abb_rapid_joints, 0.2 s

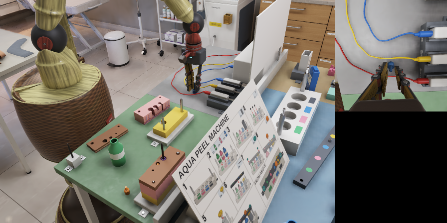R joints -18 20 31 94 0 35 -52, 555 168 919, 0 0 -100, 94 -35 0, 21. Torso joints 264. Base. Camera 743 -865 1569, -24 77 -60, 97 24 -7
MoveAbsJ [-17.6,19.9,30.8,94.4,0.1,34.9,-51.9], vmax, fine, tool0;
g_MoveTo 20.9;
Set_torso [264.1];
Set_base [0.0,0.0,0.0];

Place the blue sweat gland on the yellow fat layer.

MoveAbsJ [-17.7,19.9,30.8,94.4,0.1,34.9,-51.7], vmax, fine, tool0;
g_MoveTo 0.0;
Set_base [0.1,-0.1,0.0];
